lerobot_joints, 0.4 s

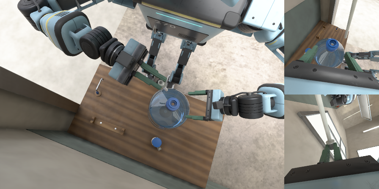R joints 114 47 -71 126 -102 13 -144, 441 11 657, 25 97 6, -94 23 27, 13. L joints 86 71 -64 131 -76 49 -30, 399 160 386, 14 -75 -64, -98 -17 -1, 88. Torso joints 421. Base. Camera 578 15 1053, -22 -8 -97, -34 94 0
{"right_j1.pos": 113.8, "right_j2.pos": 46.8, "right_j3.pos": -70.7, "right_j4.pos": 125.6, "right_j5.pos": -101.5, "right_j6.pos": 13.0, "right_j7.pos": -143.5, "right_grip.pos": 12, "left_j1.pos": 85.5, "left_j2.pos": 71.4, "left_j3.pos": -63.8, "left_j4.pos": 131.3, "left_j5.pos": -75.8, "left_j6.pos": 49.0, "left_j7.pos": -30.3, "left_grip.pos": 80, "t1.pos": 421.5, "forward.pos": 0.0, "left.pos": 0.0, "turn_left.pos": 0.0}

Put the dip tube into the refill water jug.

{"right_j1.pos": 124.8, "right_j2.pos": 35.2, "right_j3.pos": -75.7, "right_j4.pos": 120.1, "right_j5.pos": -100.5, "right_j6.pos": 14.3, "right_j7.pos": -151.6, "right_grip.pos": 0, "left_j1.pos": 85.6, "left_j2.pos": 71.3, "left_j3.pos": -63.8, "left_j4.pos": 131.4, "left_j5.pos": -75.8, "left_j6.pos": 49.0, "left_j7.pos": -30.2, "left_grip.pos": 80, "t1.pos": 421.2, "forward.pos": 0.0, "left.pos": 0.0, "turn_left.pos": 0.0}
